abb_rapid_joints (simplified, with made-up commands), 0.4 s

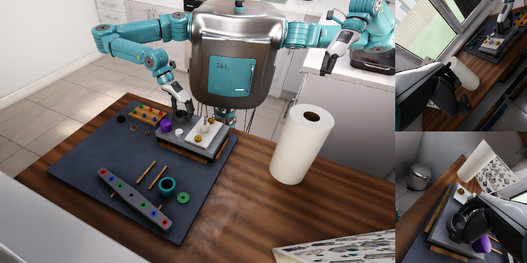R joints 87 69 -83 135 79 -54 8, 383 -174 89, 2 -1 -100, 51 86 1, 45, tips 15 17 124, 24 76 125, 6 77 126. L joints 125 89 -75 134 109 -85 22, 330 298 280, 0 0 -100, -87 50 0, 12, tips 17 -27 106, 18 -66 108, 7 -43 74. Torso joints 306. Base. Camera 1066 -28 650, -72 -9 -68, -14 99 2
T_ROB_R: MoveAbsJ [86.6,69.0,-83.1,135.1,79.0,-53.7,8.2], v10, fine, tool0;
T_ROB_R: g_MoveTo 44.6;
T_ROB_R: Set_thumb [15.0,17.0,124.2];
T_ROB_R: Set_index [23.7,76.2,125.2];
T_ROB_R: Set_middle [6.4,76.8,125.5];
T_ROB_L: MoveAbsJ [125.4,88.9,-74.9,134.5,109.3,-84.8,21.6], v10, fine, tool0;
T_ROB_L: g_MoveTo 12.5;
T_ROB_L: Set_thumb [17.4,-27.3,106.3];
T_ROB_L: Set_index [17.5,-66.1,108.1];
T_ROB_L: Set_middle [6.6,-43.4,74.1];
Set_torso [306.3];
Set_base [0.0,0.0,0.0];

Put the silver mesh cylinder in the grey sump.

T_ROB_R: g_MoveTo 47.0;
T_ROB_R: Set_thumb [15.0,16.0,124.2];
T_ROB_R: Set_index [23.9,77.8,125.3];
T_ROB_R: Set_middle [6.3,78.4,125.5];
T_ROB_L: g_MoveTo 12.8;
T_ROB_L: Set_thumb [17.4,-27.0,106.8];
T_ROB_L: Set_index [18.1,-66.1,108.1];
T_ROB_L: Set_middle [6.6,-43.6,73.6];
